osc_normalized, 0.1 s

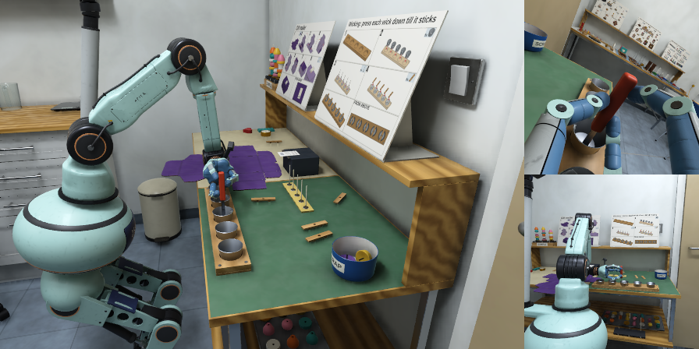R 326 -162 112, 1 -100 3, -100 -1 -1, 28, tips 0 -11 147, 23 15 148, -23 15 148. Base. Camera 249 -1063 503, 19 91 -38, 98 -21 -1

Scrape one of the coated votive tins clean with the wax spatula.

[-0.057, -0.023, 0.000, 0.000, 0.000, 0.000, 0.82, 0.000, 0.000, 0.000, 0.000, 0.000, 0.000, 0.000, 0.000, 0.000, 0.000, 0.000, 0.000]
